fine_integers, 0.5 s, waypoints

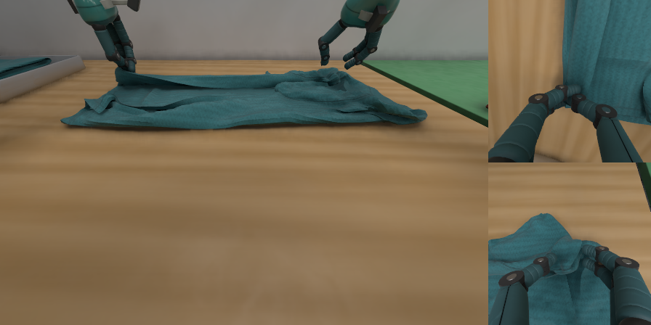R 663 -225 66, 54 -1 -84, 0 -100 1, 38, tips 0 -28 146, 12 27 146, -12 27 147. L 650 284 53, 18 1 -98, -97 -13 -18, 0, tips 0 -1 143, 12 8 142, -12 -11 145. Base. Head 0 42. Camera 185 0 160, 74 0 -67, 0 -100 0
66311,-22510,6633,29991,85,8880,3793,0,-2824,14552,1152,2665,14637,-1152,2692,14668,65018,28356,5286,-22650,19780,-1995,0,0,-88,14289,1151,759,14218,-1152,-1099,14484,0,0,0,17,7325

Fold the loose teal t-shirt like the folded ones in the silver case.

67727,-21541,8403,30129,-4,7997,3815,0,-2817,14516,1152,2702,14645,-1151,2729,14675,67450,28574,6690,-21665,19776,-2434,0,0,-2475,12544,1152,2064,13377,-1151,882,13539,27,-1,0,12,7324
